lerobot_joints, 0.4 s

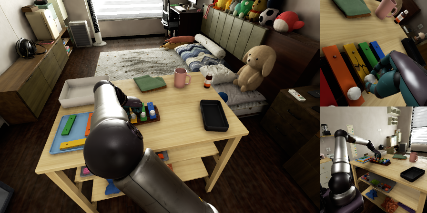R joints -61 46 -42 72 -7 64 83, 584 259 65, -1 1 -100, 65 -76 -1, 9, tips 16 29 125, 15 62 125, 6 44 69, -10 40 61, -21 40 55. Torso joints 545. Camera 26 153 612, 75 -4 -67, -5 -100 0
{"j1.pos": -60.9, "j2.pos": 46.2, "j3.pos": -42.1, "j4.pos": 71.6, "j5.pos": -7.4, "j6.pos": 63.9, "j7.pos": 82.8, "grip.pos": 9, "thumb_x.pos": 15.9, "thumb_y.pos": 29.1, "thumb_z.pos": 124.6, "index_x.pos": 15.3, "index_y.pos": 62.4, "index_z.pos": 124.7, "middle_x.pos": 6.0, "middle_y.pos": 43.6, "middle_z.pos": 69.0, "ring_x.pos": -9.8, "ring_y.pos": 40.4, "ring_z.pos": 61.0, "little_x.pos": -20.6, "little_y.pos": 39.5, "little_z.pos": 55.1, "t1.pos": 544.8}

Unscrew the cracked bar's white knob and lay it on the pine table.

{"j1.pos": -42.7, "j2.pos": 28.8, "j3.pos": -18.5, "j4.pos": 91.1, "j5.pos": -8.4, "j6.pos": 27.0, "j7.pos": 27.8, "grip.pos": 0, "thumb_x.pos": 15.8, "thumb_y.pos": 41.5, "thumb_z.pos": 121.4, "index_x.pos": 16.5, "index_y.pos": 53.6, "index_z.pos": 121.8, "middle_x.pos": 6.0, "middle_y.pos": 43.6, "middle_z.pos": 65.5, "ring_x.pos": -9.8, "ring_y.pos": 40.9, "ring_z.pos": 57.4, "little_x.pos": -20.8, "little_y.pos": 40.0, "little_z.pos": 52.8, "t1.pos": 544.8}
